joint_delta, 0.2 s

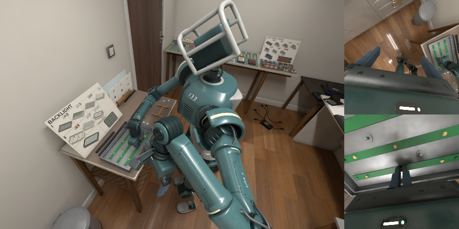R joints 44 20 -72 94 47 -92 97, 394 -46 23, 0 0 -100, -50 -87 0, 7. L joints 110 84 -75 136 -76 109 -104, 303 330 385, 22 9 -97, 38 -92 0, 110. Torso joints 489. Base. Camera 297 562 884, -13 -71 -69, -99 13 5

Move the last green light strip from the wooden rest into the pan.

R497499498495496506498501 B500500500
